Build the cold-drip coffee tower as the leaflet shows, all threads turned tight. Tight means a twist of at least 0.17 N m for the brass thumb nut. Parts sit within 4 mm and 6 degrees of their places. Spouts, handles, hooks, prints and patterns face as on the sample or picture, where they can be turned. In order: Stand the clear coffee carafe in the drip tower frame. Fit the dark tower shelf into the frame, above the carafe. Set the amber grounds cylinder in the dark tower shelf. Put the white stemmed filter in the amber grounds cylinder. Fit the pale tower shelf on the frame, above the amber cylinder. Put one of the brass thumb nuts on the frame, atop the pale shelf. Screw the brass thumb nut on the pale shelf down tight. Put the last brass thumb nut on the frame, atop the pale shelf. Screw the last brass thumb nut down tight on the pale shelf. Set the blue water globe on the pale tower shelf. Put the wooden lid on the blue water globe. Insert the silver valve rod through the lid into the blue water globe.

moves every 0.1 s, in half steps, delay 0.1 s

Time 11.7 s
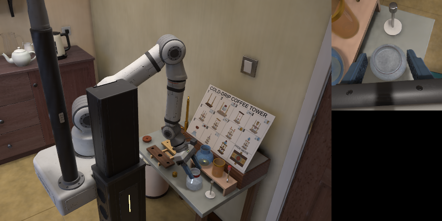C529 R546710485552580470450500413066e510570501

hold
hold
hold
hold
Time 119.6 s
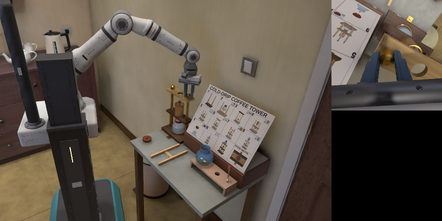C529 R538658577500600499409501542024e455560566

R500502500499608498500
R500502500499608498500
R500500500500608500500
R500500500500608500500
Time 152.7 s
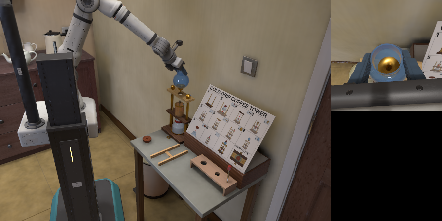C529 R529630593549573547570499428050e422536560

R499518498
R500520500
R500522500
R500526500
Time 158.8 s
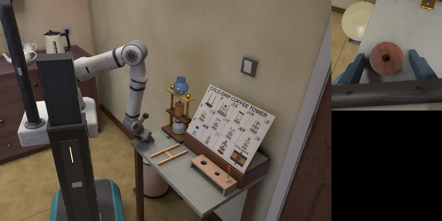C529 R482727572531580552586500449073e471587540

hold
hold
hold
hold
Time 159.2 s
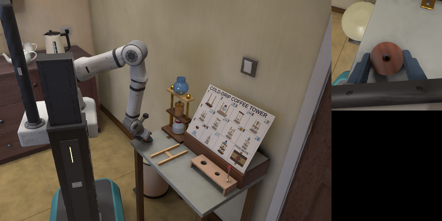C529 R482727572531580552586500449052e471587540

R500498500
R500488500500500500495
R500474500
R502454503
R508434505
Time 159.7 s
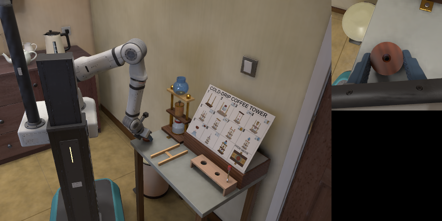C529 R482724572531580552586500449051e470584540

R517416508
R525404513
R532400518
R538400519
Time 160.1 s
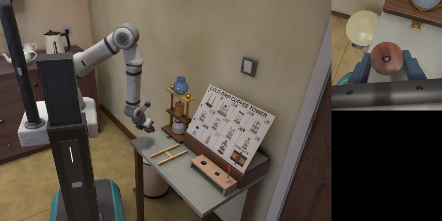C529 R486707573531580551586499449051e460567544

R539400518500502500500
R537400517500506500500
R534400517500512500500
R535400514502514499500
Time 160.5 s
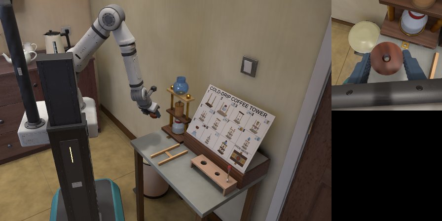C529 R494685577532580550585499447051e444550550

R532398513502516499500
R528396511500516500500
R526396512500516500500
R528396511500516500500
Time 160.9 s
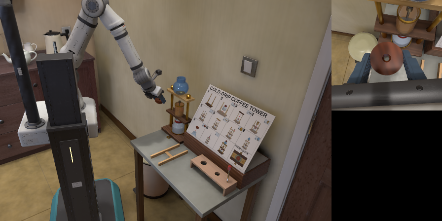C529 R500663580538580546578499438051e427538555

R532398513501516502500
R540402515501518502500
R552412522500518500500
R562422527500516500500
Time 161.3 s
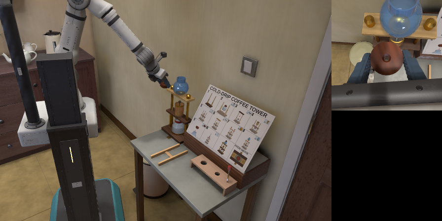C529 R507641583543580541570499429051e412532557

R571440534502514499500
R573460534502514499500
R564484531500510500500
R547504522500506500500
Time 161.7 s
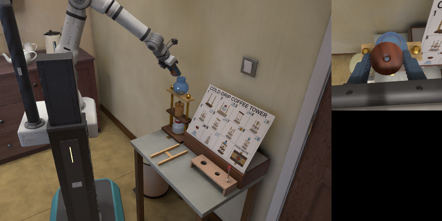C529 R522627589548580536562499422051e414533560

R526518512
R509520504
R500514500
hold
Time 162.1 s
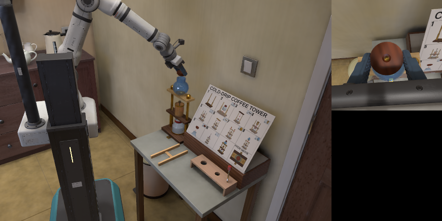C529 R529630592549580535560499420051e421536562

hold
hold
R498502501
R498506501
R500508500
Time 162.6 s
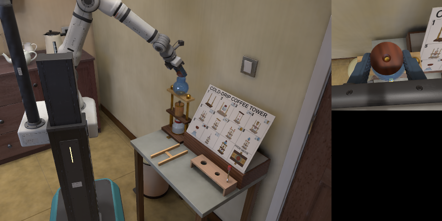C529 R528631592549580535560499420051e421536562

R500510500
R500510500
R498510501
R498510501
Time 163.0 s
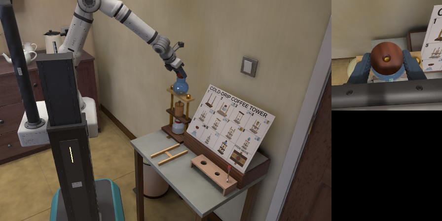C529 R528633592549580535560499420051e422536562

R500510500
R500510500
R500510500
R500506500
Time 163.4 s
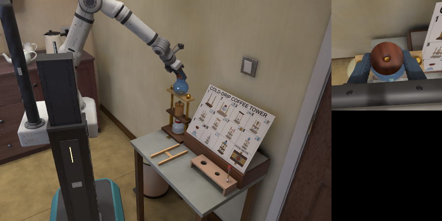C529 R528635592549580535560499420051e423537562

hold
hold
R500500500500500500517
hold
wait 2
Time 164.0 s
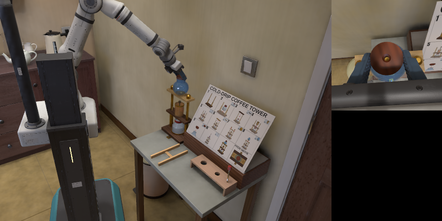C529 R529636592549580535560499420052e423537562

hold
hold
hold
hold
R497488499
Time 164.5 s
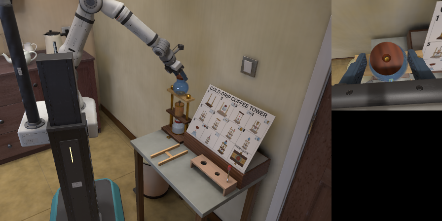C529 R529636592549580535560499420068e423537562

R495476496
R495462492
R497456483
R504464462
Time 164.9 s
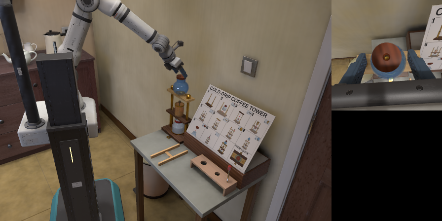C529 R528630591549580535560499420068e420535561

R514482439
R526504418502504499500
R533520406502508499500
R537532404501510497500
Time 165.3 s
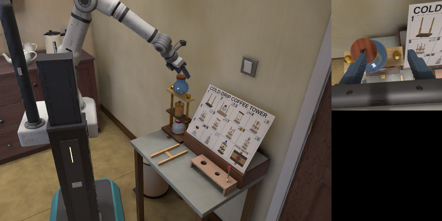C529 R532629574550580535558499418068e422536556

R538538406501514497500
R539546407501516497500
R538550410500514496500
R539552412500514496500
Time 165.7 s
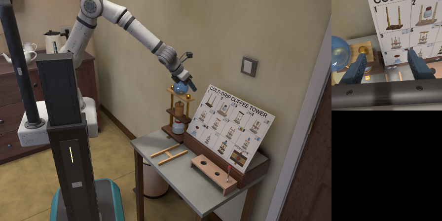C529 R540637556554578531550499413068e429540550

R539552412501516497500
R537554413501516497500
R539554415500516496500
R539554415500516496500
